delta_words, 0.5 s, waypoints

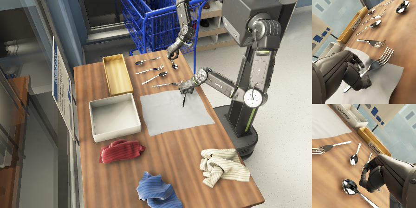R 75 1030 1325, 0 100 0, -95 0 -31, 0, tips 14 33 90, 16 42 91, 6 37 54, -8 36 48, -19 35 43. L 142 1093 1083, 0 100 0, 97 0 -24, 9, tips 15 -23 91, 15 -54 91, 5 -36 63, -8 -34 56, -18 -33 50. Base. Camera 1906, -2 74 68, 100 3 0

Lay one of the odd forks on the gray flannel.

R up 1 tipaway 0 open 1t501504498i501496498m500500500r500499500l501499501 L left 1 down 9 tipaway 0 close 2t500498500i500501500m500500499r500501499l500500501 B501501500
